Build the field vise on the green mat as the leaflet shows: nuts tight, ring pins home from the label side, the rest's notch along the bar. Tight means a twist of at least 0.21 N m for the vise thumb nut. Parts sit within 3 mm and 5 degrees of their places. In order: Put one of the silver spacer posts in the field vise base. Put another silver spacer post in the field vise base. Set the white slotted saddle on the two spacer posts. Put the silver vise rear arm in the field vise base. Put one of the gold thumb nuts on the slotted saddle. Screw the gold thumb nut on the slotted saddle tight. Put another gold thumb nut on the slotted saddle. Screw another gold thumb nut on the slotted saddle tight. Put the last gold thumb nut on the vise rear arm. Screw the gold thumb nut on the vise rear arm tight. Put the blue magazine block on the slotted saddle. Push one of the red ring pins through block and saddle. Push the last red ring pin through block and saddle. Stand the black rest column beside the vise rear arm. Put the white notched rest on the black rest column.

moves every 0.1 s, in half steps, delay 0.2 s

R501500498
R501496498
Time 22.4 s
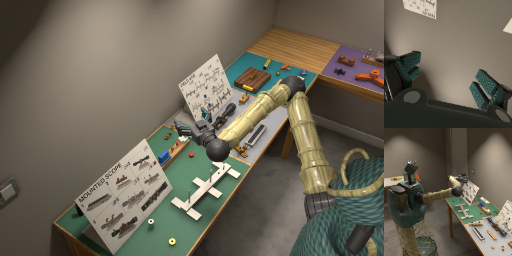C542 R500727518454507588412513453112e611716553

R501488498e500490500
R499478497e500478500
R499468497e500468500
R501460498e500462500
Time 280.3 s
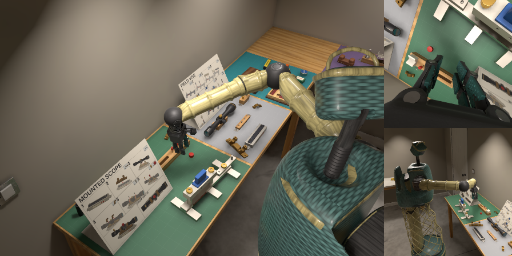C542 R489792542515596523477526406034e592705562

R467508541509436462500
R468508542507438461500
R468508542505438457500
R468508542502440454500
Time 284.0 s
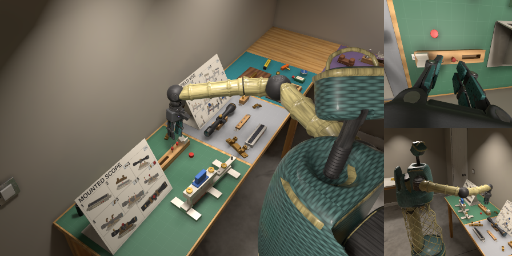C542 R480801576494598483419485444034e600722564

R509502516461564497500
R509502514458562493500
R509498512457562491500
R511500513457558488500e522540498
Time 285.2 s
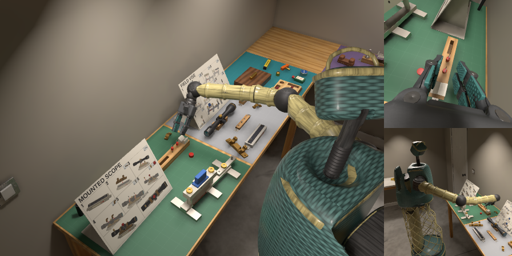C542 R485803584463571440416501554034e613739565

hold
R499500497
hold
hold
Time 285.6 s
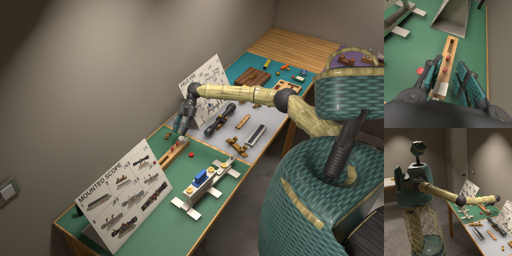C542 R485805584463571441416501554034e613740564

R500500500
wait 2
R496518491499502502500
R491538484499504502500
R487546477499506502500
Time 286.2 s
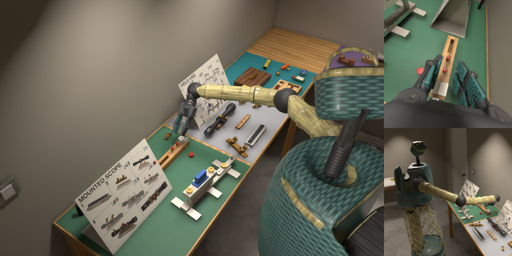C542 R485805584463571441416501554034e613740564

R485540478
R488532480
R489520483
R493512487
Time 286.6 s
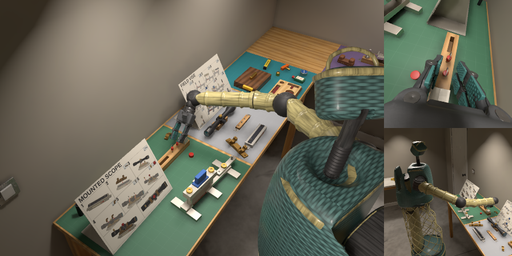C542 R483814580460570441417500556034e612745563

R495508493
R497504496
hold
hold
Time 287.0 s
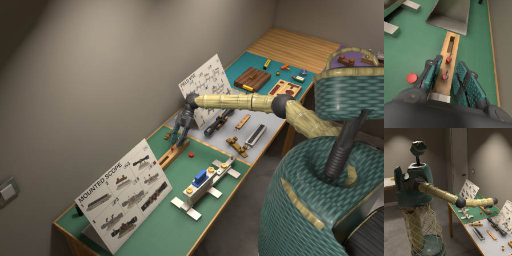C542 R481817577460570441417500556034e611747562

hold
hold
R500500500500500500466
hold
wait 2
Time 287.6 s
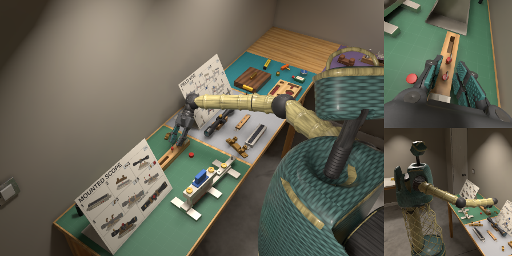C542 R481817577460570441417500557031e611747562

hold
hold
R498486499
R498464499
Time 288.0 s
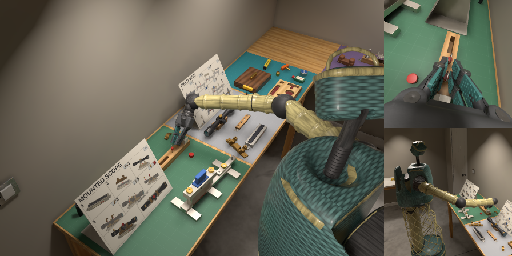C542 R481817577460570441417501557012e611747562

R501438498501500503500
R508414493503500506500
R528414486506500519500
R555430470508498536500
